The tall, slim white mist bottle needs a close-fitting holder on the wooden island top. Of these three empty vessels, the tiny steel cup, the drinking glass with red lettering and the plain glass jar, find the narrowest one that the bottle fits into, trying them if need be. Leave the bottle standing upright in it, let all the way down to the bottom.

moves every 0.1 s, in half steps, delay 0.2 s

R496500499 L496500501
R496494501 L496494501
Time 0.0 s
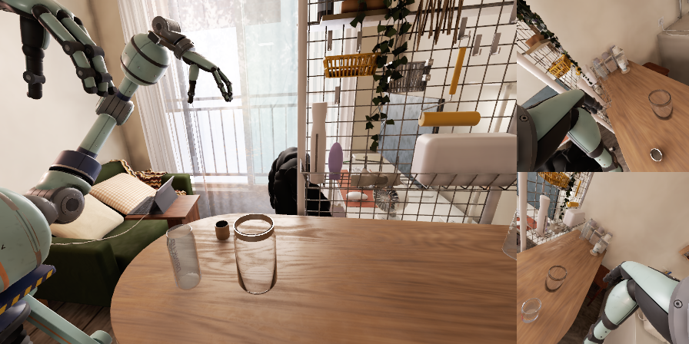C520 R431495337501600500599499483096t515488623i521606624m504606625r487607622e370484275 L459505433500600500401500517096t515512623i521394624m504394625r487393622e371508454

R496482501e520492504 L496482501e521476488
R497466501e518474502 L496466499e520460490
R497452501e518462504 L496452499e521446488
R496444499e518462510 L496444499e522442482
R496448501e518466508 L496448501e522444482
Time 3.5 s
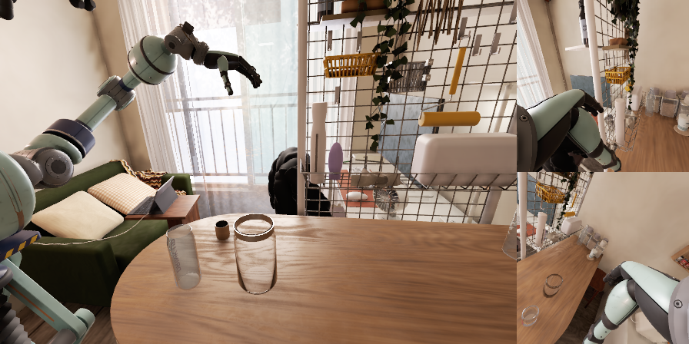C520 R431470337500600500599500483096t515488623i521606624m504606625r487607622e370459275 L488499433550580468425521438085t515503626i521404626m504402626r488401622e370496463

L531526501480470485500t500503499i500499500m500501500r500501500
L532526500480470485500t500500499i500502499m500504500r500502500
L532526500478470485500t500502499i500500499
L532526500478470485500t500498499i500502499m500503500r500503500
L532526500480470485500t500499500i500501500m500501500
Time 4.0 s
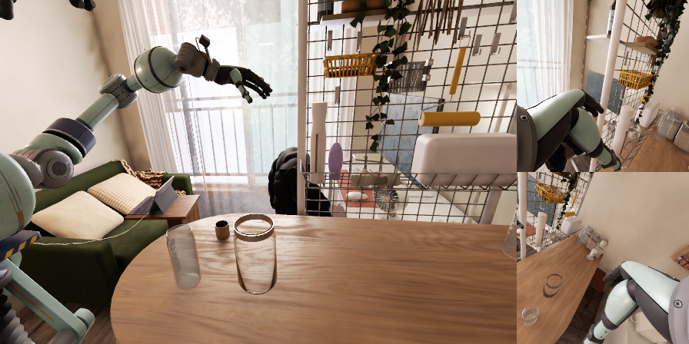C520 R431470337500600500599500483096t515488623i521606624m504606625r487607622e370459275 L498505433568567469447516417084t515503625i521405625m504404625r488404621e375494461

L532526500480470485500t500490501i500506501m500503500r500503500
L532524498478470485500t499500500i500501500m500501500r500501500
L532524498478470483500t500497500i500502500m500502500r500502500
L534524498480470485500t500496500i500502500m500502500
L534526498480470485500t500502500i500499500m500501500
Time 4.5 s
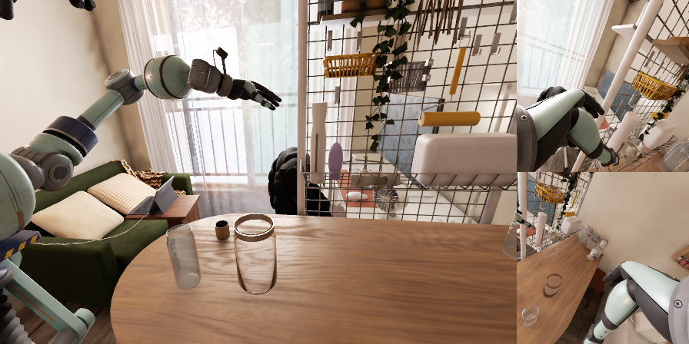C520 R431470337500600500599500483096t515488623i521606624m504606625r487607622e370459275 L509512433583552479473504404077t515499625i521408626m504407625r488406621e384491456

L532524498480472485500t500500499i500501500m500502500r500502500e575502455
L528522496481474486500t500497500i500502500e573514462
L521518498485480489500t500503500i500499500m500501500e565514466
L513510500490486493500t500500499i500501500e552506468
L504504501495492496500t500493500i500503500m500502500
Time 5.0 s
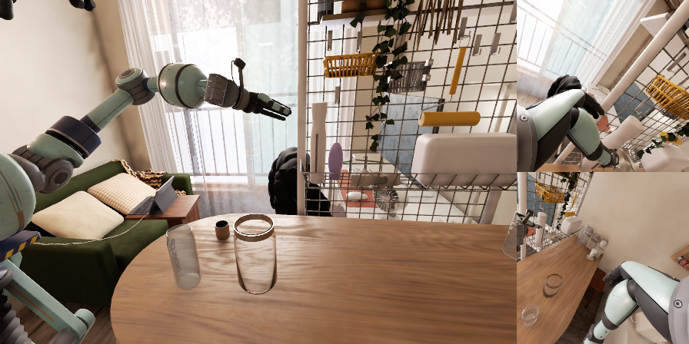C520 R431470337500600500599500483096t515488623i521606624m504606625r487607622e370459275 L518518432592539492496490401072t515496625i521410626m504409625r488409621e397492449

Lt501479499i500511500m500506499
Lt500501500i500499500m499500500
Lt500506500i500497500m500499500r500501500
Lr499500500
Lm500499500
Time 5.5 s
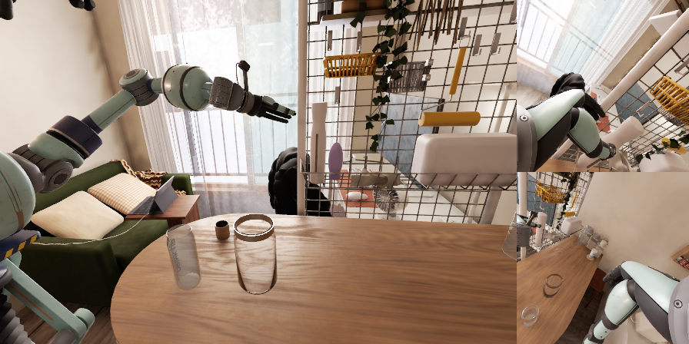C520 R431470337500600500599500483096t515488623i521606624m504606625r487607622e370458275 L519519432593537494499487401066t515492625i521412626m504411625r488409621e399493448

L493496502m500499500
L491496503
L492496506r501500500
hold
hold
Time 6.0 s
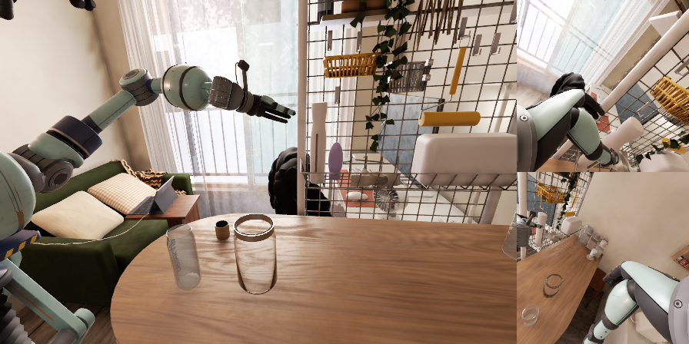C520 R431470337500600500599500483096t515488623i521606624m504606625r487607622e370458275 L518518433593537494499487401071t515496625i521410626m504410625r487409621e398493448

hold
L512502502e536512478
L530508505e550522474
L549514511e563526465
L563516514e572530458
